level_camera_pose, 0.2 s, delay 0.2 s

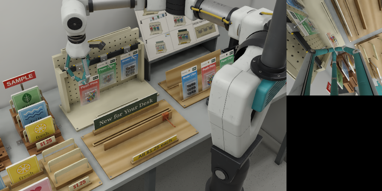R -228 838 1026, -3 99 12, -44 10 -89, 0, tips 0 -4 199, 7 5 199, -5 3 199. Base. Camera 1048, 0 66 75, 100 0 0
R443709507497599512456510411000t500500500i500500500m500500500 B500500500

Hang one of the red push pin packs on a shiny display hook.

R442709510498599511458509410000t500508497i490493496m509495496
